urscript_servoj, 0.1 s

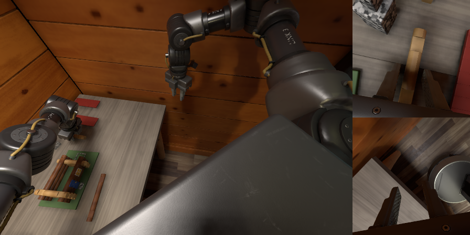R joints 103 39 -115 106 -72 6 45, 509 -298 1007, 0 0 -100, -94 -34 0, 36. L joints 73 -6 -131 16 -57 8 -3, 708 234 820, 25 28 -93, 75 -66 0, 36. Torso joints 817. Base. Camera 112 -39 1502, 49 -30 -82, -53 -85 0
servoj([1.8042, 0.6891, -1.9989, 1.8456, -1.2547, 0.1012, 0.7913]) # right
rq_move(172) # right
servoj([1.2660, -0.1040, -2.2837, 0.2832, -0.9899, 0.1312, -0.0586]) # left
rq_move(172) # left
set_torso([0.817])
set_base([0.000, 0.000, 0.0000])

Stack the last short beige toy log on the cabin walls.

servoj([1.8040, 0.6899, -1.9990, 1.8452, -1.2543, 0.1013, 0.7902]) # right
servoj([1.2614, -0.1139, -2.3079, 0.2653, -0.9876, 0.1544, -0.0480]) # left
set_base([0.000, 0.000, 0.0004])
